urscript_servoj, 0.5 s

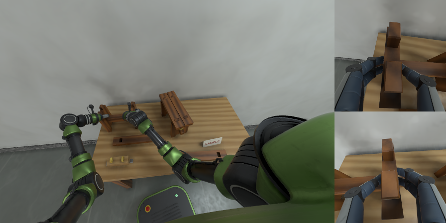R joints -26 16 93 9 -50 107, 696 18 908, 76 -18 -62, -22 -98 2, 20, tips 0 -19 144, 12 19 145, -12 18 146. L joints 13 25 82 56 -88 56, 738 228 903, 67 -18 -72, -23 -97 3, 20, tips 0 19 144, 12 -18 145, -12 -18 145. Torso joints 577. Base. Camera 106 -26 1578, 59 -22 -78, -35 -94 0
servoj([-0.4573, 0.2858, 1.6296, 0.1558, -0.8650, 1.8614]) # right
rq_move(215) # right
set_thumb([0.000, -0.019, 0.144]) # right
set_index([0.012, 0.019, 0.145]) # right
set_middle([-0.012, 0.018, 0.146]) # right
servoj([0.2191, 0.4446, 1.4280, 0.9732, -1.5426, 0.9777]) # left
rq_move(215) # left
set_thumb([0.000, 0.019, 0.144]) # left
set_index([0.012, -0.018, 0.145]) # left
set_middle([-0.012, -0.018, 0.145]) # left
set_torso([0.577])
set_base([0.000, 0.000, 0.0000])

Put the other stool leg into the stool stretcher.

servoj([-0.4584, 0.2838, 1.6323, 0.1550, -0.8656, 1.8629]) # right
rq_move(205) # right
set_thumb([0.000, -0.022, 0.144]) # right
set_index([0.012, 0.022, 0.146]) # right
set_middle([-0.012, 0.022, 0.146]) # right
servoj([0.2181, 0.4438, 1.4227, 0.9755, -1.5411, 0.9746]) # left
rq_move(205) # left
set_thumb([0.000, 0.022, 0.144]) # left
set_index([0.012, -0.021, 0.145]) # left
set_middle([-0.012, -0.021, 0.145]) # left
set_base([0.000, 0.000, 0.0004])
